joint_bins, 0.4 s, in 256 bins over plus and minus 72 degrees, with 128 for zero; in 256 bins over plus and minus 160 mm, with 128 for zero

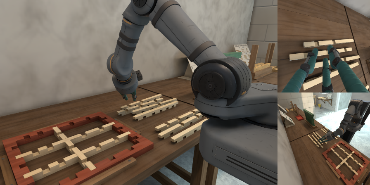R joints -63 59 42 113 91 -44 67, 624 -1 93, 49 -57 -66, 43 -50 75, 31. Torso joints 714. Base. Camera -52 563 397, 70 -64 -31, -67 -74 1

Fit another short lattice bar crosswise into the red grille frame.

151 104 148 85 194 90 117 62 128 128 128 128
